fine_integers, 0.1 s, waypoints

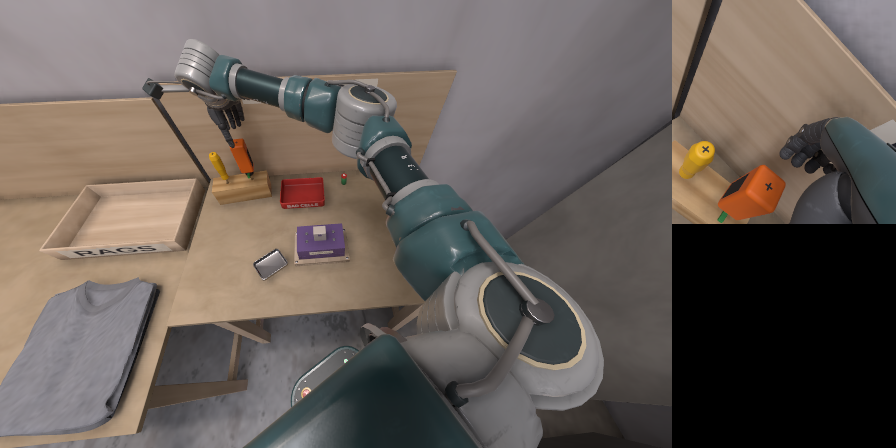R 750 -118 267, -1 1 -100, 96 -28 -1, 71, tips 15 4 125, 21 90 125, 4 90 125, -12 91 122, -27 93 108. Base. Head -35 56. Camera 114 -44 654, 46 -31 -83, -57 -82 0
75011,-11780,26695,-25044,-18781,34,7114,1499,401,12471,2100,8998,12517,407,9033,12530,-1241,9090,12166,-2732,9277,10789,0,0,0,-6041,9790

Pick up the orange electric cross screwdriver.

76859,-13102,26186,-25170,-18727,-16,7143,1520,459,12433,2097,9098,12553,405,9050,12531,-1247,9109,12172,-2717,9287,10822,-13,7,0,-6013,9784
